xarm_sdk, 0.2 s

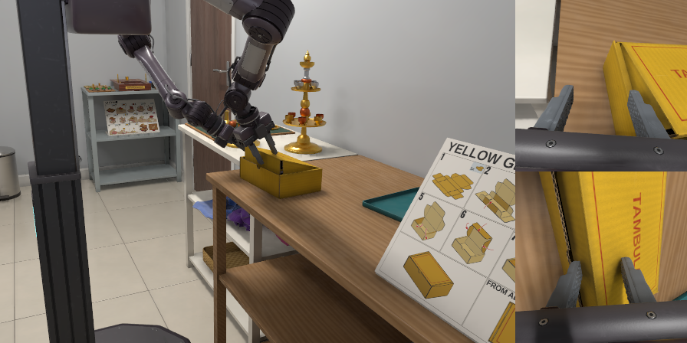R 475 -45 103, 48 3 -88, 88 5 48, 43. L 496 120 80, 78 -21 -59, -14 -98 16, 60. Base. Camera -169 -1249 456, 44 85 -28, 89 -45 2
right.set_servo_cartesian([475.1, -45.2, 103.3, 151.4, 0.2, 93.4])
right.set_gripper_position(336)
left.set_servo_cartesian([496.4, 120.5, 80.4, 165.2, -52.2, 3.7])
left.set_gripper_position(466)
base.move(0.0, 0.0, 0.0)

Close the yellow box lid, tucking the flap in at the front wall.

right.set_servo_cartesian([471.9, -45.7, 101.7, 155.4, 0.0, 93.2])
right.set_gripper_position(539)
left.set_servo_cartesian([488.4, 131.8, 91.1, 166.0, -52.1, 3.0])
base.move(0.1, 0.1, 0.0)
